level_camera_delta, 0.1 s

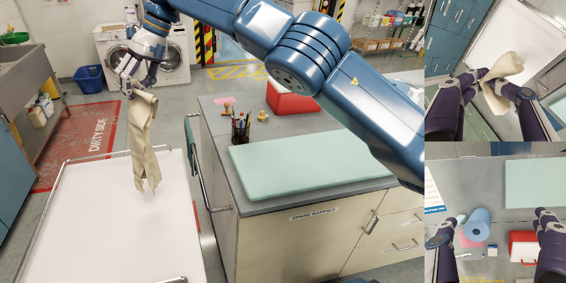R 741 254 855, 0 100 0, -98 0 -21, 126, tips 0 -75 146, 12 74 147, -12 74 147. L -194 253 551, -44 88 -16, 57 41 71, 0, tips 0 -4 142, 12 -17 145, -12 -17 146. Camera 676, -2 59 80, 100 3 0

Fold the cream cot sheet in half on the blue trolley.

R500500500500500500500 L499500500500500500500t500484489i500515494m500517493
